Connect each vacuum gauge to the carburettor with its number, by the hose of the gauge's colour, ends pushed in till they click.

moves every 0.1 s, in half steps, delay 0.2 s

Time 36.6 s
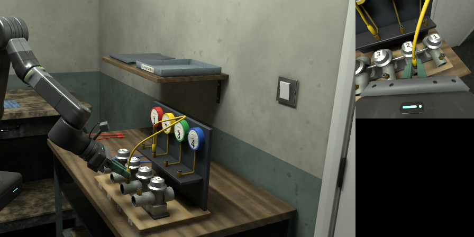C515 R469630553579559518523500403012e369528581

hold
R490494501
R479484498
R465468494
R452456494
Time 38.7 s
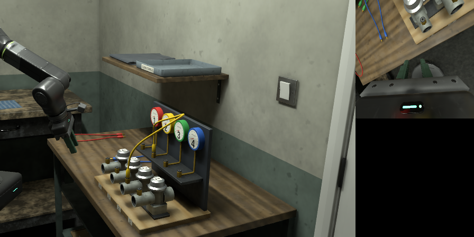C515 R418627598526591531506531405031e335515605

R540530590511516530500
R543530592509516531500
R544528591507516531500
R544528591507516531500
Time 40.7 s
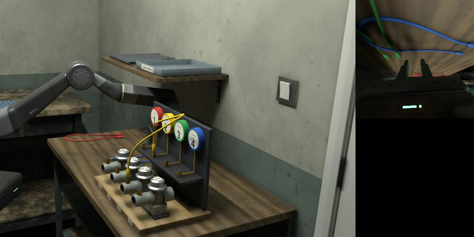C515 R482649676465580549419500442031e414570635

R522496497499508498500
hold
hold
hold
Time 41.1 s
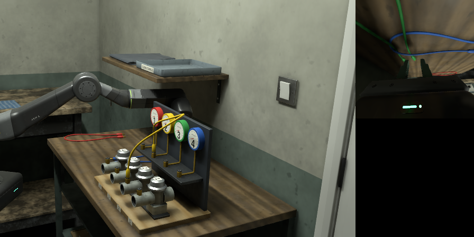C515 R493648676471581552412499452031e419578634

hold
hold
R499496496
hold
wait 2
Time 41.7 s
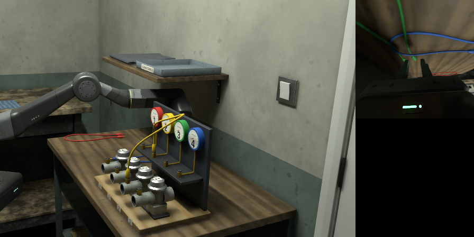C515 R494648676472581552412500452031e419578634

R493506511500494500500
R487514525500486500500
R481524541500478500500
R479528546500474500500
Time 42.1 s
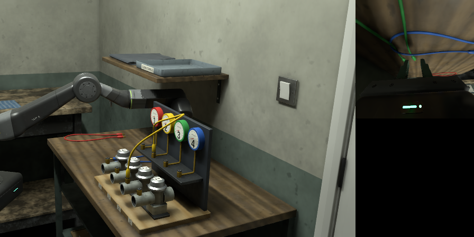C515 R493649677470581551414500450031e419579634

R476534539500482500500
R480536525502492499500
R489526512
R495514504
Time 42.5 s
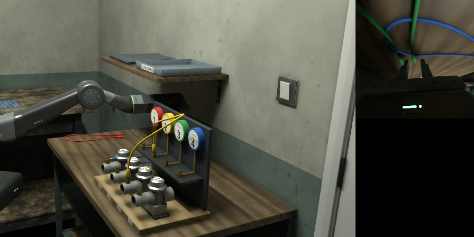C515 R489656686463581546422500437031e421587641

R498506499
hold
hold
R497500497500500500469
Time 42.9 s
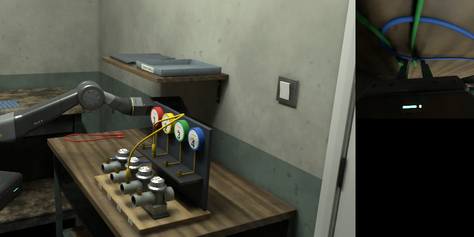C515 R488659688463581546422500437031e421588642

hold
hold
hold
hold
hold
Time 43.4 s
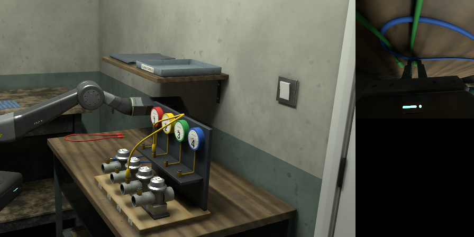C515 R488659687463580546422501437012e421588642

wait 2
R492494500498498499500
R480488504498494499500
R455482512499488496500
R430482517498480494500
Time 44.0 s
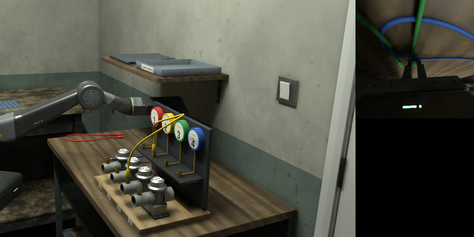C515 R488659688463581545423500436012e420588642

R410488521496474495500
R401494524496470495500
R399498527496468495500
R399496527497468497500
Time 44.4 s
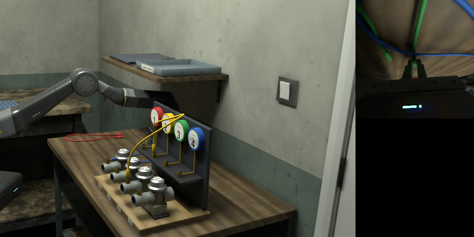C515 R474656691459583539433502426012e413574646

R399496525497468497500
R397496525497468497500
R397498527498468499500
R401498524498468501500
